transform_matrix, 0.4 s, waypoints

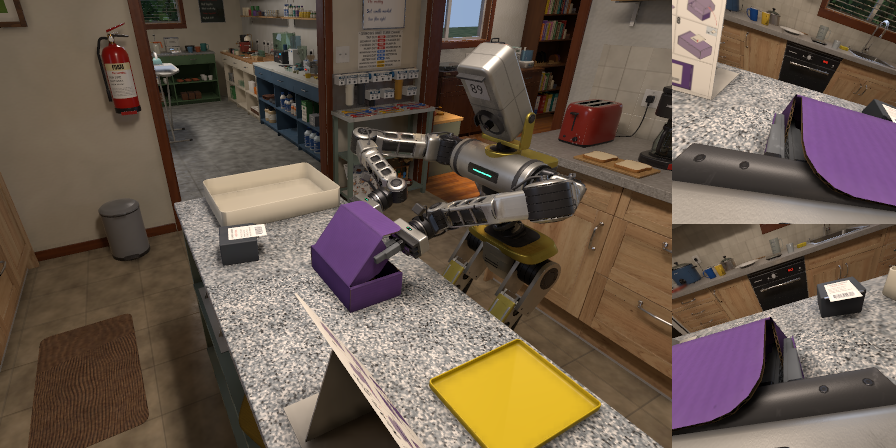R 549 -104 974, 95 -3 -31, -5 -100 -4, 2. L 550 106 976, 95 3 -31, 4 -100 3, 2. Base. Camera 1037 826 1529, -41 -78 -47, -89 46 -1
right matrix: 0.307 -0.049 0.950 0.549 -0.053 -0.998 -0.034 -0.104 0.950 -0.040 -0.309 0.974; gripper: 0.002
left matrix: 0.304 0.040 0.952 0.550 0.045 -0.999 0.028 0.106 0.951 0.034 -0.306 0.976; gripper: 0.002
base: 0.000 0.000 0.000

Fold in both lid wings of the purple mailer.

right matrix: 0.258 -0.027 0.966 0.547 -0.028 -0.999 -0.021 -0.106 0.966 -0.022 -0.259 0.969; gripper: 0.000
left matrix: 0.262 0.020 0.965 0.548 0.023 -1.000 0.014 0.104 0.965 0.019 -0.263 0.970; gripper: 0.000
